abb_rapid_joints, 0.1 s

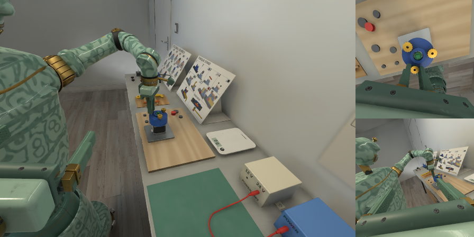R joints 60 60 -24 118 -52 77 -65, 394 -153 1156, -20 98 -8, 97 19 -13, 110. L joints 138 60 -121 119 -106 98 18, 445 287 958, 0 1 -100, -9 -100 -1, 21. Torso joints 234. Camera 599 -321 1322, -5 83 -55, 100 9 5
T_ROB_R: MoveAbsJ [60.2,59.7,-24.0,117.9,-51.6,77.3,-65.2], vmax, fine, tool0;
T_ROB_R: g_MoveTo 110.0;
T_ROB_L: MoveAbsJ [137.6,60.0,-121.5,119.4,-105.8,98.5,18.3], vmax, fine, tool0;
T_ROB_L: g_MoveTo 20.6;
Set_torso [233.8];

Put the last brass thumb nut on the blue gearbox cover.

T_ROB_R: MoveAbsJ [60.1,59.7,-24.0,117.9,-51.7,77.3,-65.2], vmax, fine, tool0;
T_ROB_L: MoveAbsJ [138.9,59.5,-123.1,119.4,-104.9,97.4,-9.4], vmax, fine, tool0;
T_ROB_L: g_MoveTo 9.8;
